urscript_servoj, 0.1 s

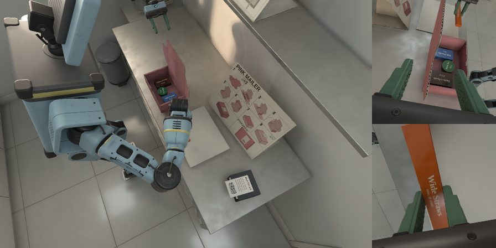R joints 80 56 -73 118 -109 90 -31, 407 -257 96, -1 0 -100, 100 3 -1, 27. L joints 112 56 -90 87 -39 67 -70, 531 209 303, -3 -81 -58, -100 2 2, 60. Torso joints 453. Base. Camera 235 -677 1071, 19 39 -90, 90 -44 0
servoj([1.3882, 0.9735, -1.2820, 2.0678, -1.9042, 1.5624, -0.5490]) # right
rq_move(192) # right
servoj([1.9479, 0.9803, -1.5730, 1.5250, -0.6847, 1.1665, -1.2214]) # left
rq_move(115) # left
set_torso([0.453])
set_base([0.000, 0.000, 0.0000])

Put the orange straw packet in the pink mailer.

servoj([1.4123, 0.8348, -1.2843, 2.0562, -1.9159, 1.6290, -0.4218]) # right
rq_move(255) # right
servoj([1.9488, 0.9809, -1.5727, 1.5260, -0.6848, 1.1664, -1.2210]) # left
set_base([0.000, 0.000, 0.0002])
